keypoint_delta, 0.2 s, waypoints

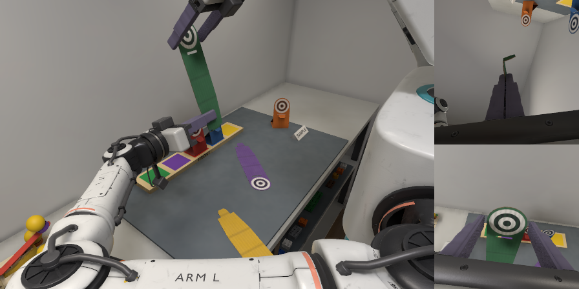R -69 136 680, -54 71 46, 64 -1 77, 82. L -21 313 631, 63 -1 77, -71 37 59, 0. Base. Camera 1412, 0 53 84, 100 1 0

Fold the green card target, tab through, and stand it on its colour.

R496504503499500500499500500 L500500500500500500500500500 B500500500
